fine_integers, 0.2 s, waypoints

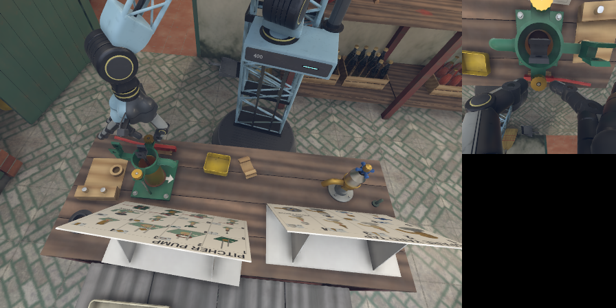R 630 -309 190, 0 -1 -100, 17 -99 1, 36, tips 0 -31 176, 30 124 157, 0 28 178, -30 123 159. Base. Camera 964 27 780, -50 -10 -86, -27 96 5
63045,-30908,18997,31200,2616,31,3587,0,-3080,17589,3034,12426,15745,0,2837,17769,-3034,12275,15879,0,0,0

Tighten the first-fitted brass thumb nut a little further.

63069,-30926,18143,31189,2742,40,2736,0,-2569,17588,3034,12411,15772,0,2439,17769,-3034,12510,15683,1,0,3
